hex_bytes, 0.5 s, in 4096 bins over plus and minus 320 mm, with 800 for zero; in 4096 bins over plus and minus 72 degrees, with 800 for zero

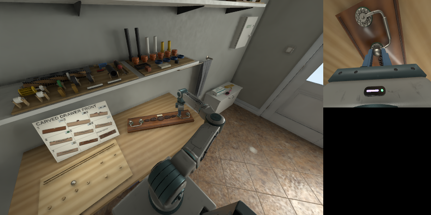R 166 712 718, -1 100 0, -6 0 -100, 24. Base. Camera 770, 0 67 75, 100 0 0

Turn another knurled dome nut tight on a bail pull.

8008008007FD7F9CB4E71800800800
